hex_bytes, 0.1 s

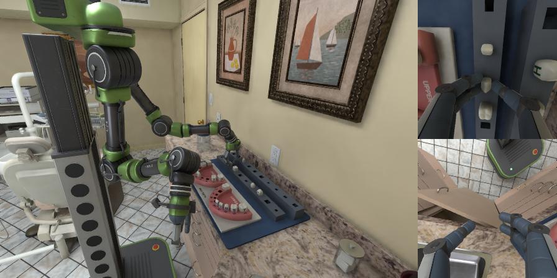R -79 503 447, 0 100 0, 12 0 99, 41, tips 0 -29 146, 12 28 146, -12 28 147. L 142 577 1053, -7 100 -2, 94 7 32, 14, tips 0 15 146, 12 -16 147, -12 -17 147. Base. Camera 634, 0 37 93, 100 -1 0

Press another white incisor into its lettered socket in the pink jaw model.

800800800800800800AD7800800800800800800800800800800800800800800800FFF8008127FB80080080080081B801800800800
